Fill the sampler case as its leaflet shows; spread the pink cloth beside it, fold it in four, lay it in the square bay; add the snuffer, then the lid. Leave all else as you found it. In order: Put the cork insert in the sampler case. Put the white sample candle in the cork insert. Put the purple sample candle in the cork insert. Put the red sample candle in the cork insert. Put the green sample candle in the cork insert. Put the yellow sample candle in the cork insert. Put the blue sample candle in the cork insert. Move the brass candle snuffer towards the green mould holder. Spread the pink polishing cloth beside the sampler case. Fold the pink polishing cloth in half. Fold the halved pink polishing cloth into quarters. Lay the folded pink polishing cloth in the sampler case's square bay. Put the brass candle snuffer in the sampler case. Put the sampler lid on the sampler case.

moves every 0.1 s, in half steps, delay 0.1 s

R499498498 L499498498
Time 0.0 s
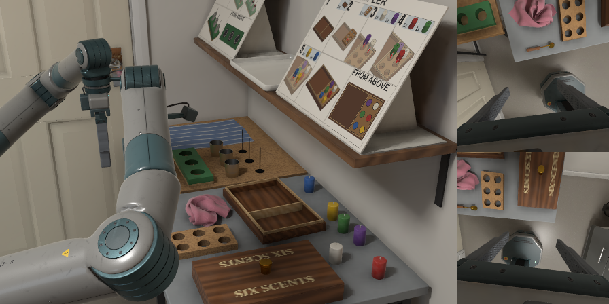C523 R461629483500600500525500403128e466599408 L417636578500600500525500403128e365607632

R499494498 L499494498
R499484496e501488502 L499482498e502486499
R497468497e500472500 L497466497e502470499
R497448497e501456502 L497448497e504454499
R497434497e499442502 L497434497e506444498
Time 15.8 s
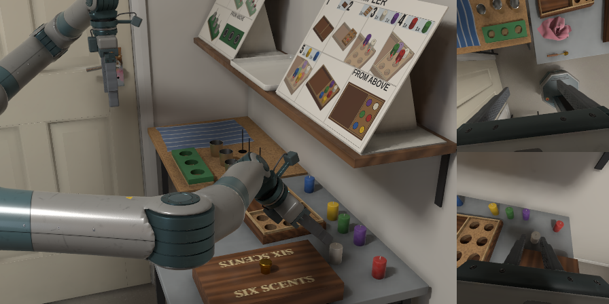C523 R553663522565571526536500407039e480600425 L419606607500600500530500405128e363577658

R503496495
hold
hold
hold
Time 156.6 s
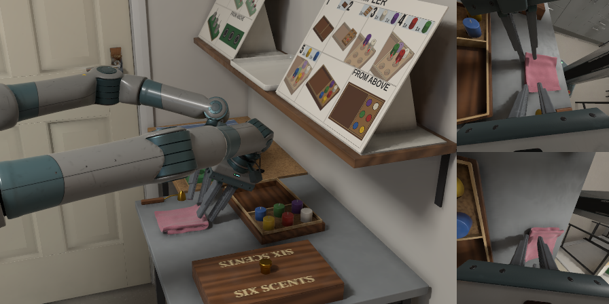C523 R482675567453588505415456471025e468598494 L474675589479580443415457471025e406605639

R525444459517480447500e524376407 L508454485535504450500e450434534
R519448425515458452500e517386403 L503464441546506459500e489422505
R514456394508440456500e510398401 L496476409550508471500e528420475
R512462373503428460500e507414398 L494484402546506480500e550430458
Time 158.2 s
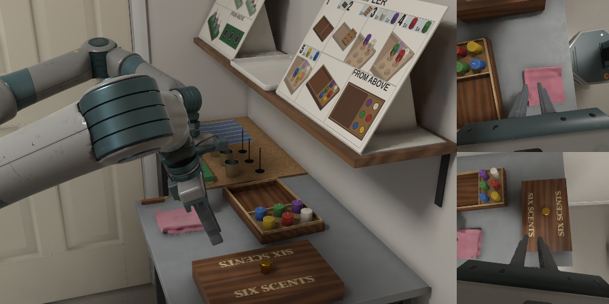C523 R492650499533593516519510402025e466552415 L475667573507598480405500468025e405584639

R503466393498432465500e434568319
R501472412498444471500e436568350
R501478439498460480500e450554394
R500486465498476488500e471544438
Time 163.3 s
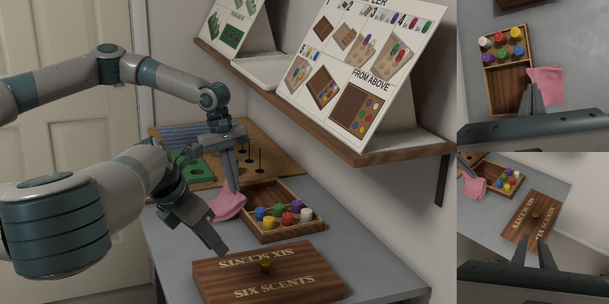C523 R493644480542585532560500420025e452568376 L504668588522596486407516466002e412587633

L588512534510500476500e524524476
L580516530510500476500e523530479
L571518527510500476500e520528482
L564520525510500476500e514528485
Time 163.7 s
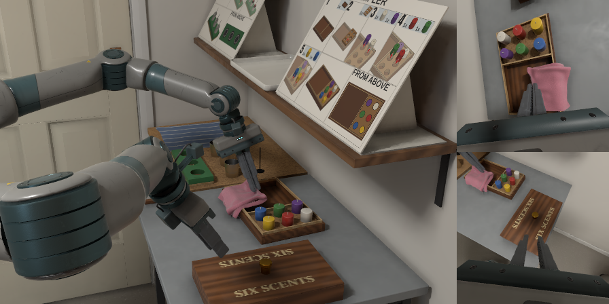C523 R493644480542585532560500420025e452568376 L519670594533594490410529467002e416591629

L557520523508500477500e513528488
L551520518506500479500e514524485
L538516516505500482500
L522508510
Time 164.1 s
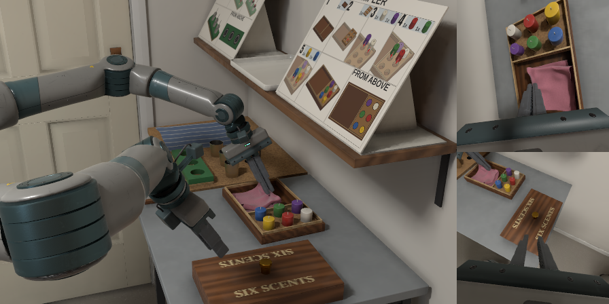C523 R493644480542585532560500420025e452568376 L527673597543590494414539468002e418594627

hold
L501498502
hold
hold
L498498501500500500518
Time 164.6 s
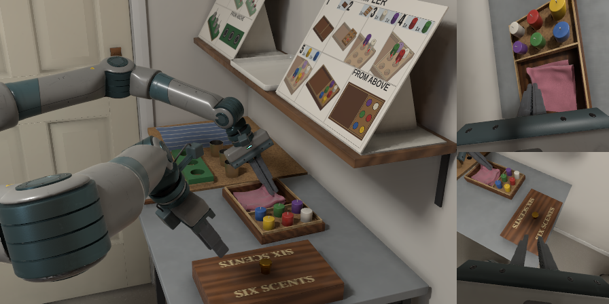C523 R493644480542585532560500420025e452568376 L530674598548588495416544469002e419595627

hold
hold
hold
hold
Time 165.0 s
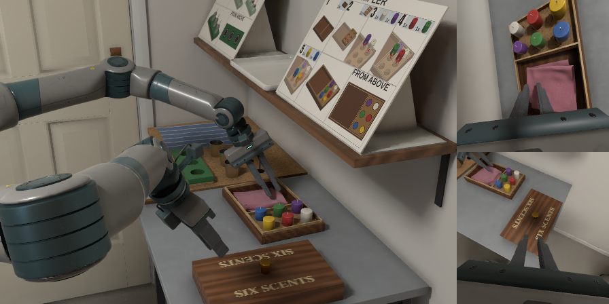C523 R493644480542585532560500420025e452568376 L530674598547588495416544469020e419595627

hold
L509486503502500493500
L521474508504500486500
L531464512506500484500
L526460511506500484500
L489448499
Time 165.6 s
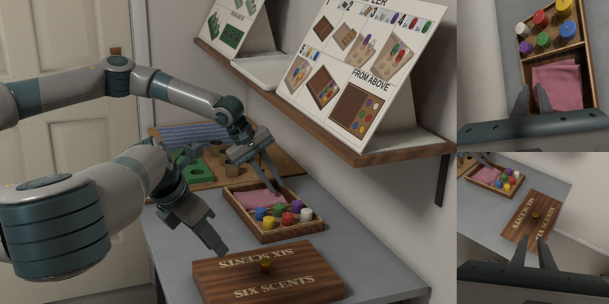C523 R493644480542585532560500420025e452568376 L533672599552585496418548470020e418595627

L445438485
L415440475e451450546
L411454474e451460544
L434476480e467476529
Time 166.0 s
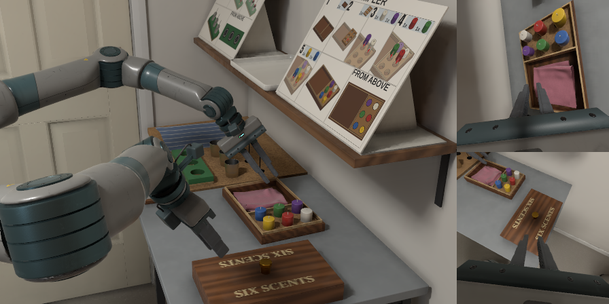C523 R493644480542585532560500420025e452568376 L526662597556583498421553470020e413589632

L461490489e485490513
hold
hold
L495496497
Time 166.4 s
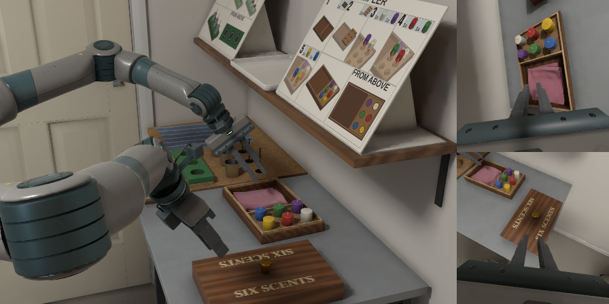C523 R493644480542585532560500420025e452568376 L520660596556583498421553470020e409586636

hold
hold
hold
R506502507500510500525 L480502502496490499520
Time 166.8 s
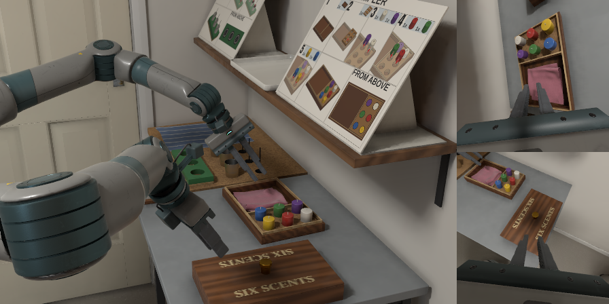C523 R493644480542585532560500420025e452568376 L520660595556583498420553470020e409585636

R514506512501524502500 L457504502490478501500
R528514523499546504500 L422508505482460503500
R538518530500564506500 L396510508476448505500
R544524537500578506500 L375514508473436506500e444504544
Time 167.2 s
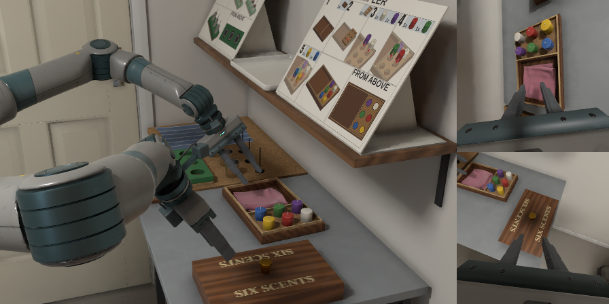C523 R496645482545585526548501412050e455567381 L513661595555583501425550457040e406586638

R547524540500584506500 L364516507468432505500e438508546
R548526542500586506500 L360516506466428506500e438512544
R547526540500586506500 L356516506467428508500e437518542
R546526541500586506500 L356516506467426508500e437516540
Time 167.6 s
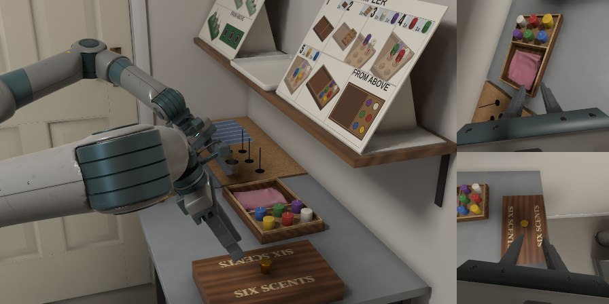C523 R504650488548588504504502400050e467563402 L492663597552585506446538425040e395586646

R543526539500586506500 L355516504467426508500
R542524542500586506500 L355518504467426508500
R539524540502584506500 L355518504467428508500
R532520536501572504500 L357516503467428508500e432520531
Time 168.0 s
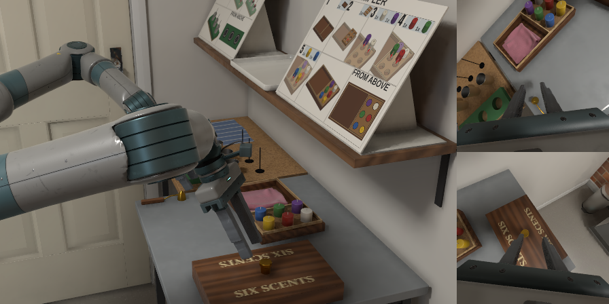C523 R512654495540590482457501410050e474565425 L469666597546588510481521404040e385589652

R525516528501556504500 L361516502469430509500
R515510516501536502500 L381512500473440508500
L406510499479452506500
R502502501500508500500 L439506499485470505500
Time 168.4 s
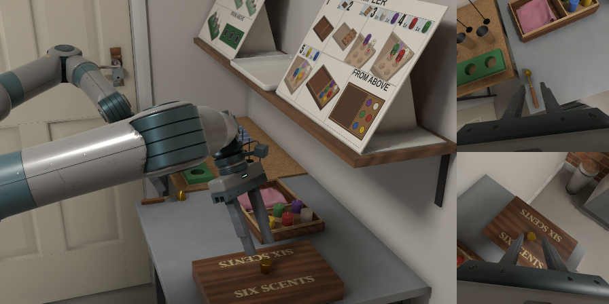C523 R516657500531591471432500427050e476569439 L449669598539591511516505401040e373593657

L466504498
L483502499497494503500
hold
hold
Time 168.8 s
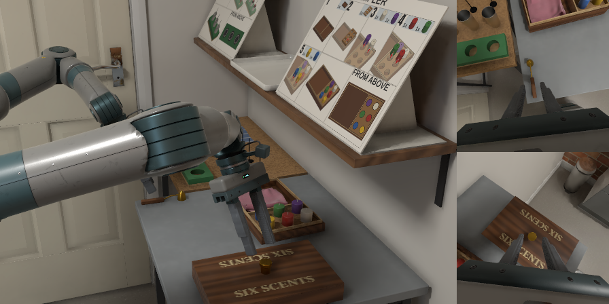C523 R516657500530591470430500428050e477569441 L443670598537593510526500403040e368594659

hold
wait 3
R500498494 L501498496
hold
hold
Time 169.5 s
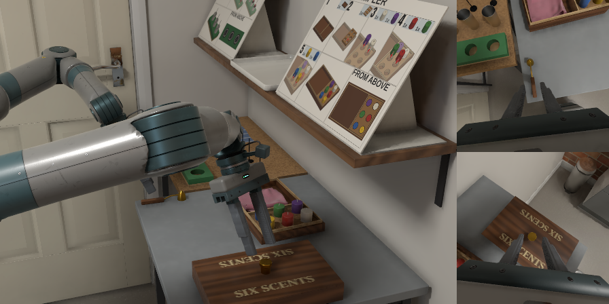C523 R516657500530591470430500428050e477569441 L443670598536593510526500403040e368594659

L499498496
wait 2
L504506499
L513518500
L522536504
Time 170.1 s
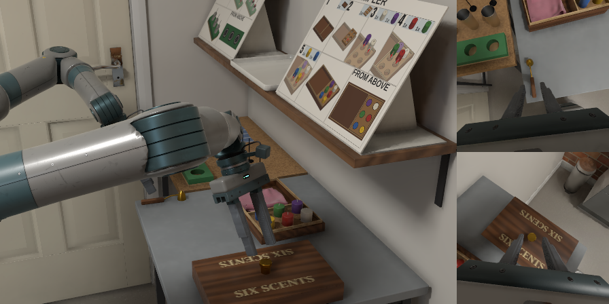C523 R516657499530591470430500428050e477569441 L443670598536593510526500403040e369594659

L528548504
L522548504500498500500
L513540502e515516495
L504524501
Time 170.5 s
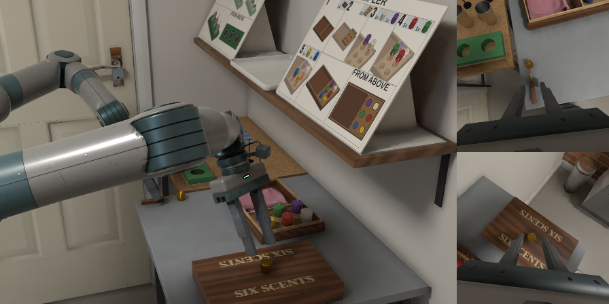C523 R516657499530591470430500428050e477569441 L447677599536593510526500403040e372598658

hold
hold
hold
hold
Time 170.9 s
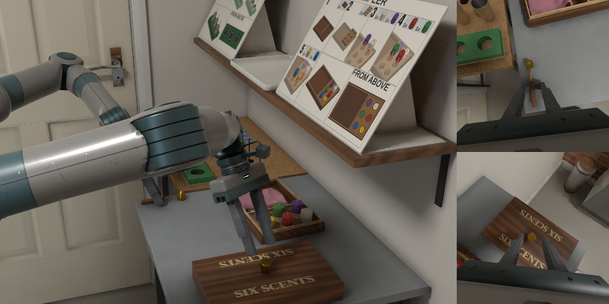C523 R516657499530591470430500428050e477569441 L447680599536593510527500404040e373599658

L499498498500500500460
hold
hold
hold
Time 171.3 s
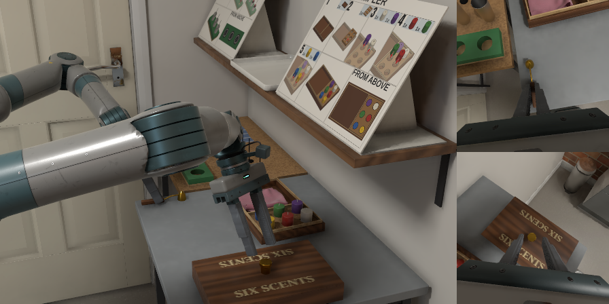C523 R516657499530591470430500428050e477569441 L447680599536593510527500404012e373599658

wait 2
L501480496
L510464493500496500500
L543448489500486500500
L578444487500476500500
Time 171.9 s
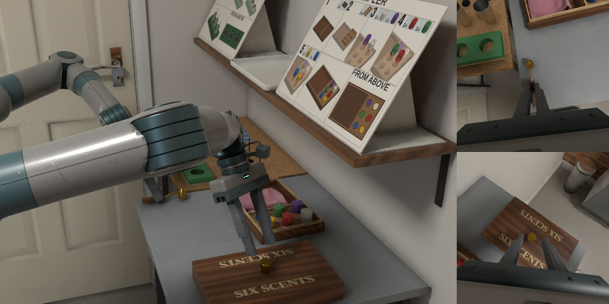C523 R516657499530591470430500428050e477569441 L448677599536593510528500404012e373598658

L609452486502466499500
L625462486502462499500e621476437
Re499498504 L633476483501458498500e623482430
L635484485501458498500
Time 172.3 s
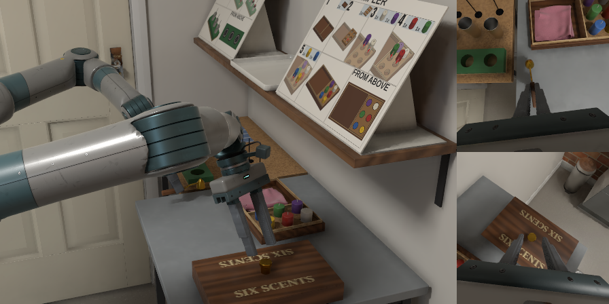C523 R516657499530591470430500428050e477569441 L462671597533593515542500409012e387594652

L635490485501456498500
L635494485501458498500
L635498483501458498500e607506405
L635498483501458498500
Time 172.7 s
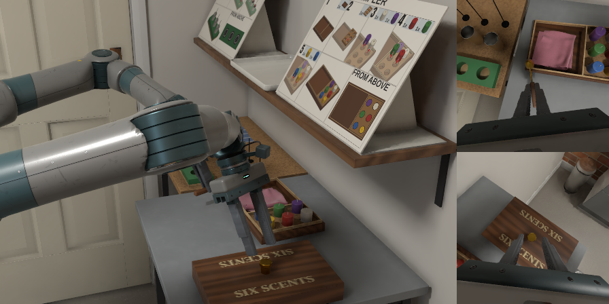C523 R516657499530590470430500428050e476568441 L487669595528593524564501424012e406593639

R498498499 L633498485501458498500
L631496486501458498500
L617498486501462498500
L597498488501468498500
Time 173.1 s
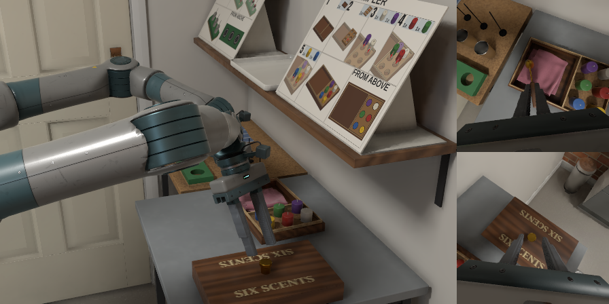C523 R516657499530591470430500428050e476568441 L506669593522593529579501438012e422594622

L562498492501480496500
L533498498
L511498503501496498500
L502498501
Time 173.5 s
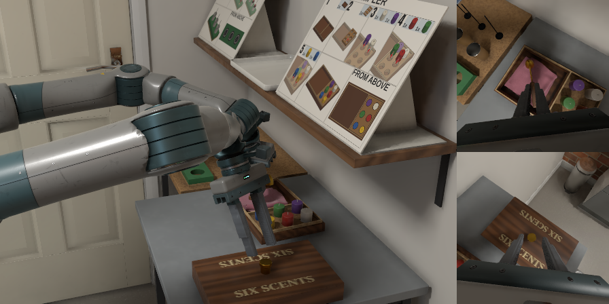C523 R516657499530591470430500428050e476568441 L519669591518593533587500450012e431596609

hold
hold
hold
L498498501
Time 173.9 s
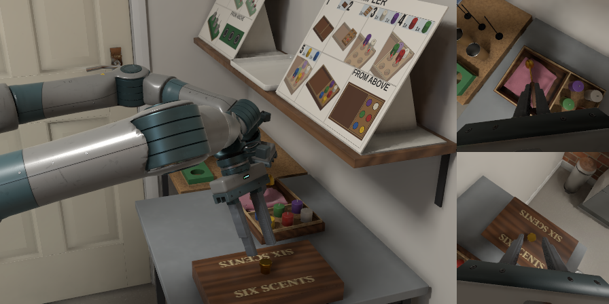C523 R516657499530591470430500428050e476568441 L520669591518593533587500451012e432596608

hold
hold
hold
hold
L496498501
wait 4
L499514502e504506493
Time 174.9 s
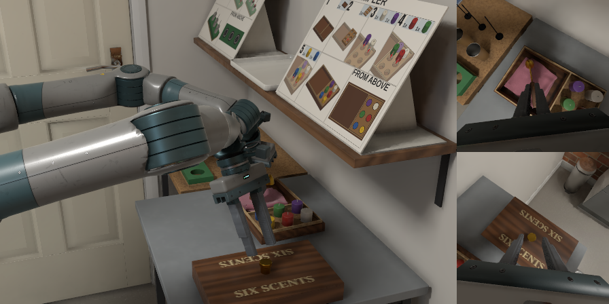C523 R516657499530591470430500428050e476568441 L519669591518593533587500451012e432596609

L501530504
L501542504
L501542502
L498530501
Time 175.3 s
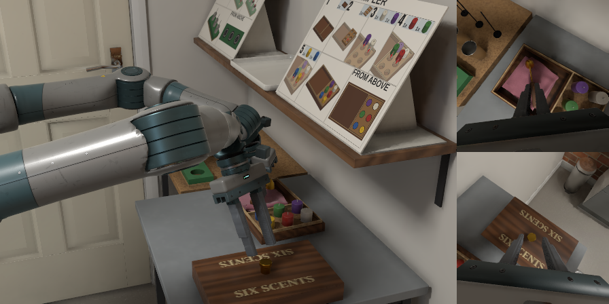C523 R516657499530591470430500428050e476569441 L520674592518593533587501451012e432598608

L498514501499500498500
hold
hold
hold
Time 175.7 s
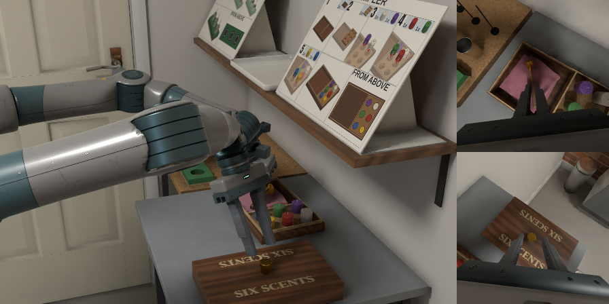C523 R516657499530591470430500428050e476568441 L520677592519593533587500451012e432600608

L498498501500500500514
hold
hold
hold
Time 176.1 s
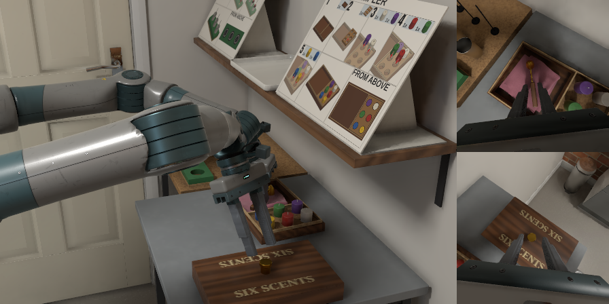C523 R516657499530591470430500428050e476568441 L520677592519593533587500451026e432600608

L498498499
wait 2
L493478496
L484456496500502500500
L462432505501510498500
L437422519501522498500e451450575
L410428540503536495500e421452611
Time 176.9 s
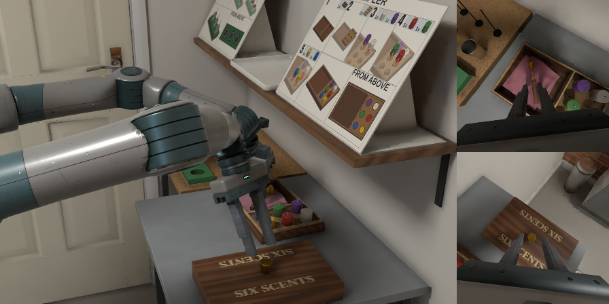C523 R516657499530591470430500428050e476568441 L518672592519593533586500450026e430597611

L391440554503546495500e393460632
L378452561504552493500e374470638
L375456564504554493500
L375458564504556493500
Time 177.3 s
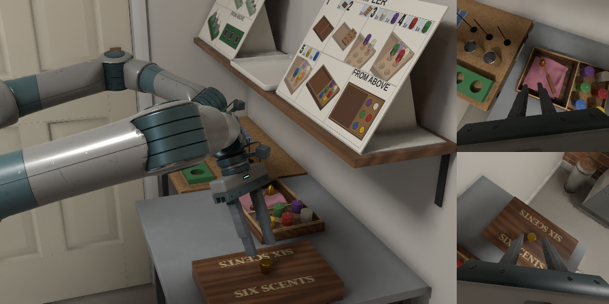C523 R516657499530591470430500428050e476568441 L503662599529591529573498432026e415590630

L373460563505556494500
L373460563505556494500
L372458561505556494500
L374458561504556493500e315504578
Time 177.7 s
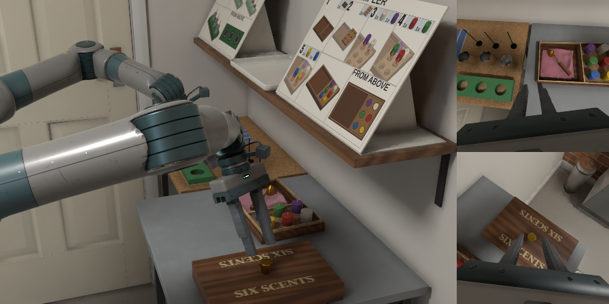C523 R516657499530591470430500428050e476568441 L483655609541589521549497413026e390588649

L374458561504556493500e312508562
L374460561504554493500e308514549
L377460558504554493500
L393464549505546494500
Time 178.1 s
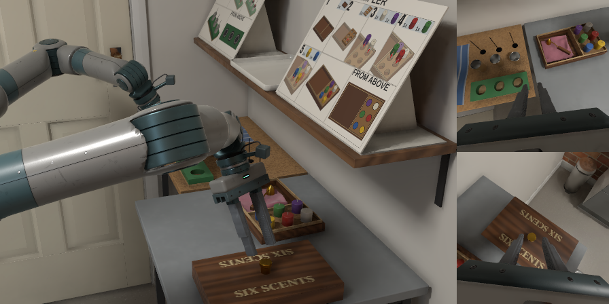C523 R516657499530591470430500428050e476569441 L463649619550586509520498402026e359589661

L415470538503538495500
L446482522501524498500
L470490511
L487494504
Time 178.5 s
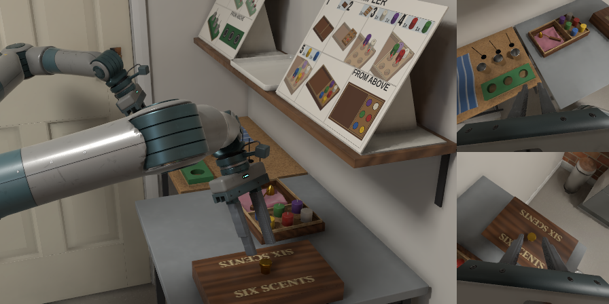C523 R516657499530591470430500428050e476569441 L449644626553585498498500400026e336593663

hold
hold
hold
hold
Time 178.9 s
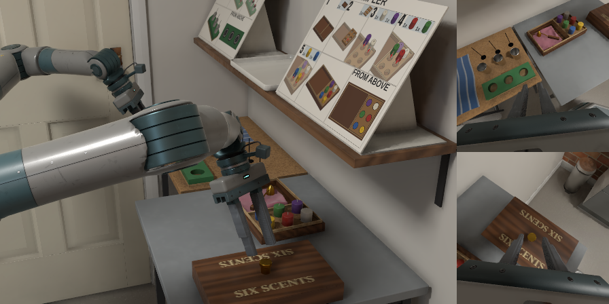C523 R516657499530591470430500428050e476569441 L447644627553585497496500400026e334593663

hold
hold
L501498496
hold
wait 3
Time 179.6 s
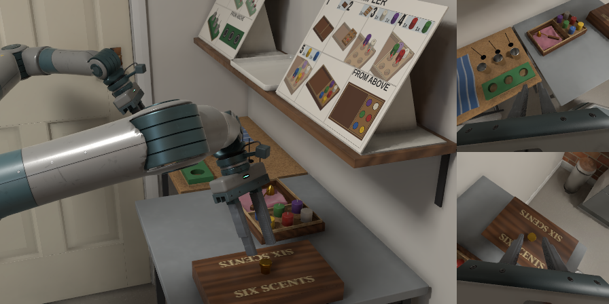C523 R516657499530591470430500428050e476569441 L447644627553585497496499400026e334593663

R503510495
R507524489
R512544486
R514554485
R511554488
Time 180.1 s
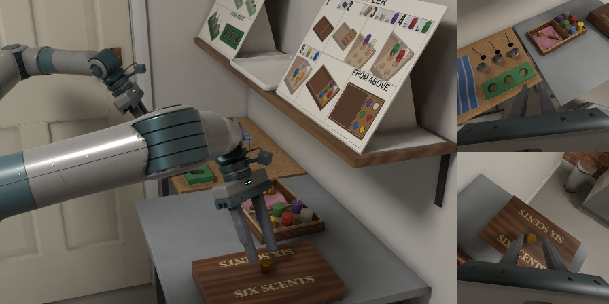C523 R517662498530591470430499428050e477571441 L447644627553585497496499400026e334593663

R506544492
R501526496
R499512498
hold
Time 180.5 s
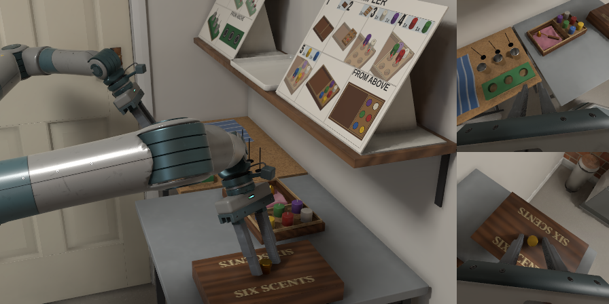C523 R519668497530591470430500428050e478575441 L447644627553585497496499400026e334593663

hold
hold
R499500498500500500460
R499498498500500500460
R499498496500500500471
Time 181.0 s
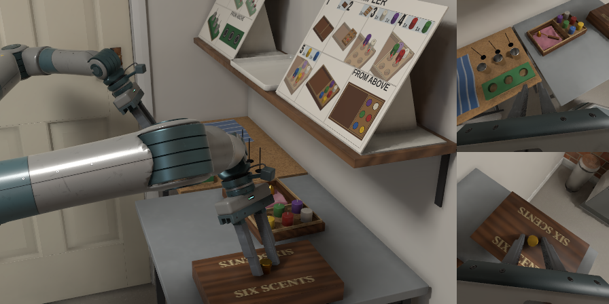C523 R519669497530591470430500428029e478576441 L447644627553585497496500400026e334593663

hold
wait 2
R498482501500498500500
R498462509500492500500
R504436534502480499500
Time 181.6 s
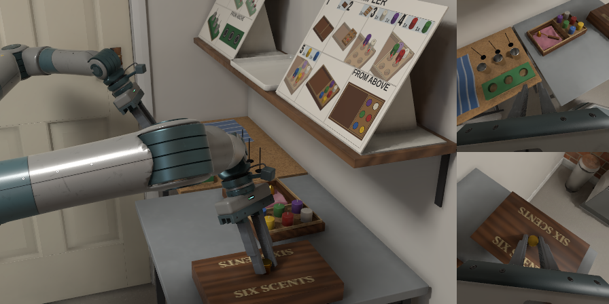C523 R519669497530591470430499428027e478576441 L447644627553585497496499400026e334593663

R507420565502464499500
R512416595501448498500
R513422615499438498500e489466555
R516442629499430498500e491480561
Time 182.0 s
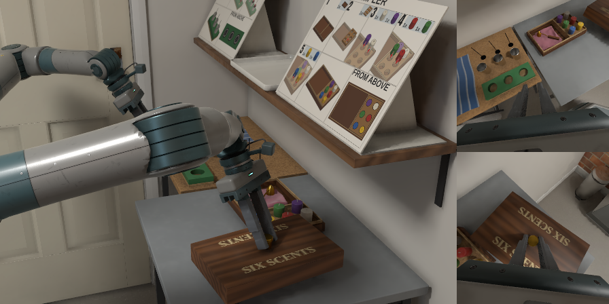C523 R520658505534591476443500418027e477570443 L447644627553585497496500400026e334593663

R516460637500426500500e495496566
R515478642502424499500e499512565
R514488644502422499500e499520565
R514496646501420498500
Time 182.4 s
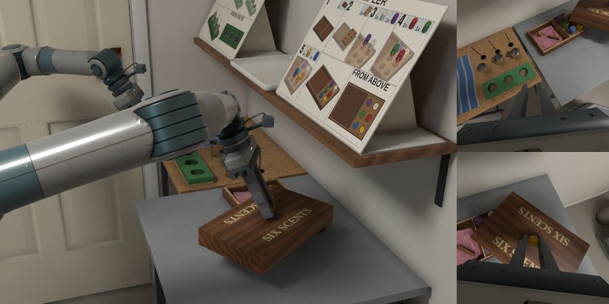C523 R523651530541591493485499401027e476568453 L447644627553585497496500400026e334593663

R512498647501420498500
R511502647501420498500
R510504645502422499500
R510508645502422499500
